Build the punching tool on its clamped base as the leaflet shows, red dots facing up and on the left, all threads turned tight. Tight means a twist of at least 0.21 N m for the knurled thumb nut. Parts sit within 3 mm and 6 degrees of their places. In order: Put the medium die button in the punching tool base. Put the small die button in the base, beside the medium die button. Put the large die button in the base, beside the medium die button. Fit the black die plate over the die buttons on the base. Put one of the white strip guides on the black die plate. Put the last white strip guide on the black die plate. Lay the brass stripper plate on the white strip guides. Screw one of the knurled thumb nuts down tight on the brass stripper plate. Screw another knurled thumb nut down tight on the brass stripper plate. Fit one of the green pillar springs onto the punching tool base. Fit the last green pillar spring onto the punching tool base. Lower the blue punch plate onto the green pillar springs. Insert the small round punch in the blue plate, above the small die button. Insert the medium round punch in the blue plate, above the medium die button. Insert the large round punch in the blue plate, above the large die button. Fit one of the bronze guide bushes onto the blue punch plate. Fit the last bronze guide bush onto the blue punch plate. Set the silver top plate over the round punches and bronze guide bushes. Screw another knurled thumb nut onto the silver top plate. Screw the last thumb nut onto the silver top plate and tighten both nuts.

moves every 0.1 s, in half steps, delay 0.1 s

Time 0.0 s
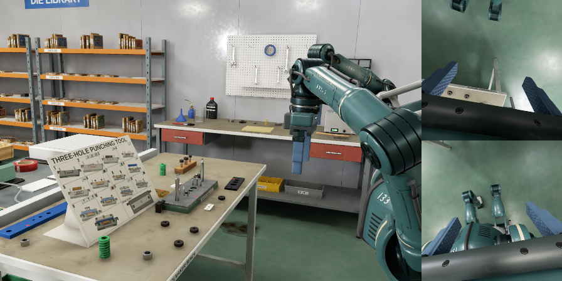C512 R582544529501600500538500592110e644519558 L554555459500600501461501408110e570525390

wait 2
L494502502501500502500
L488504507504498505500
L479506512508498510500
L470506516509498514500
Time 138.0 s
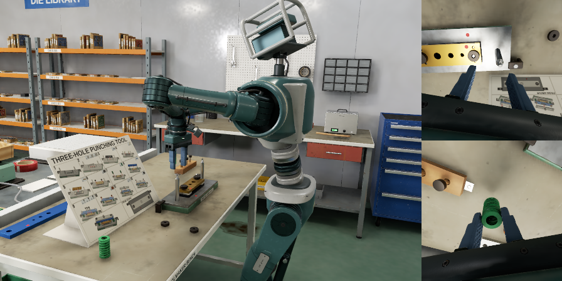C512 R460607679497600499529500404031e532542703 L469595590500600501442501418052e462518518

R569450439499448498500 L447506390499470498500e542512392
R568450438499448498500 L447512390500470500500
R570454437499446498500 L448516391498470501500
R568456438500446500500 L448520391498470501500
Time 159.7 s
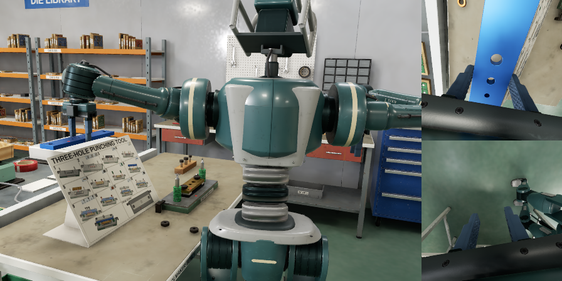C512 R632574567499600500489500401042e677530508 L390565567499600501592501460058e415511495

L613502532
L615504533
L615506533
L615504533
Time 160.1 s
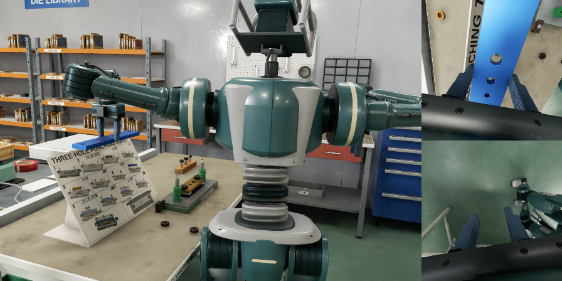C512 R631574567499600500489500401042e677529508 L413566573499600501592501460058e414511497

L615504533e481522552
L613504532
L613504532
L615506531
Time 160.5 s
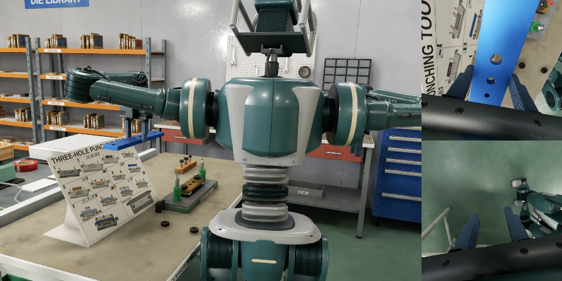C512 R631574567499600500489500401042e677529508 L437568580500600501592500460058e411514507

L615504531
L608504532
L599506529
L576510520
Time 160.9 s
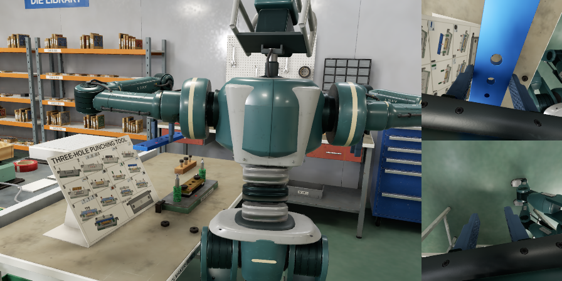C512 R632575567499600500489500401042e677529508 L460569586500600500592500460058e408525529

L547512512
L521508505
hold
hold
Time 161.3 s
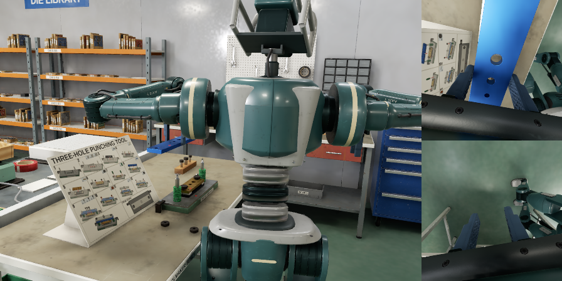C512 R632575567499600500489500401042e677529508 L469572589501600500591500460058e411534542

hold
B501499501
B503498505
B506495512
B509492521
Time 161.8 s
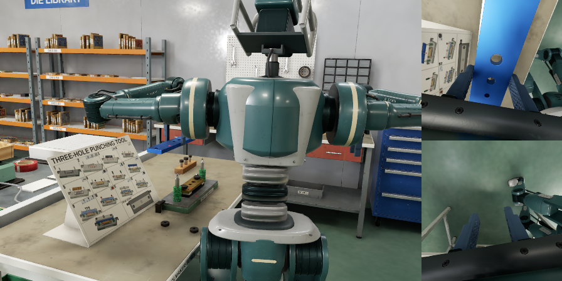C512 R632574569499600500490500400042e677529509 L468572588501600500592499460058e411534542

B513489529
B517486537
B521483544
B525480551
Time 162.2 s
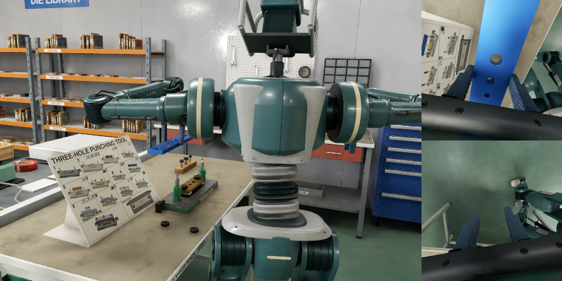C512 R631574580499600500498500400042e681529525 L466572587501600500594499467058e413534536

B528478557
B531476563
B533474568
B536472573
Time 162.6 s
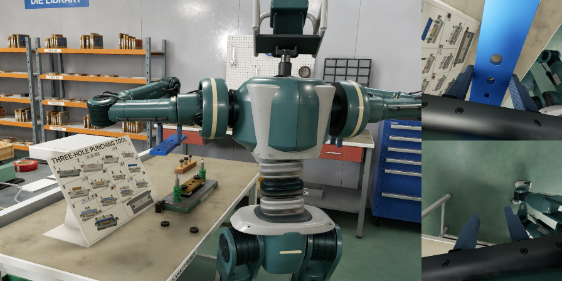C512 R626575607499600499516500401042e685529558 L463572584501600501599499485058e419534526

B538471577
B540471581
B541470583
B542469585
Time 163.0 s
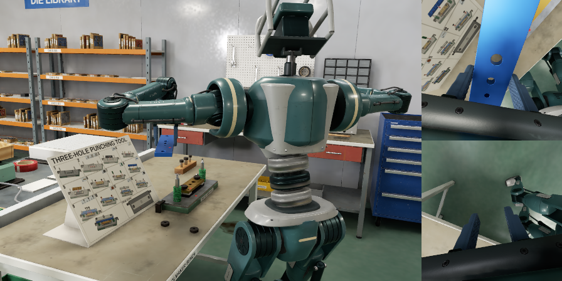C512 R613575639500600499538499408042e682529603 L460572580500600501600499508058e430534513

B543468587
B543468587
B542469586
B541469584
